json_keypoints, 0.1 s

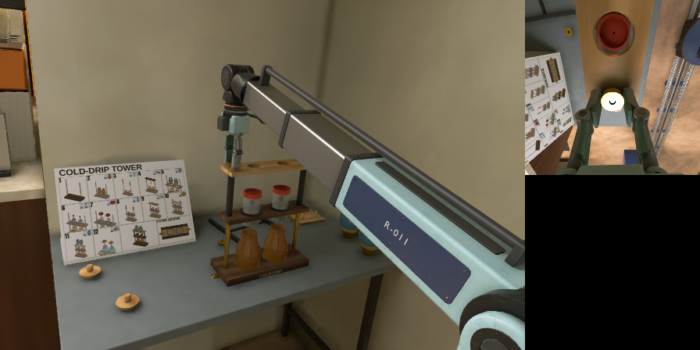R 830 2 1129, 0 0 -100, -100 -6 0, 28. Camera -78 466 1433, 81 -50 -32, -50 -86 9
{"arm": {"points": [830.3, 2.4, 1249.4, 854.2, 3.8, 1129.4, 806.0, 0.9, 1129.5]}}

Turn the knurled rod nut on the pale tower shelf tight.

{"arm": {"points": [830.9, 3.4, 1249.5, 839.3, -1.8, 1129.5, 822.2, 8.6, 1129.5]}}
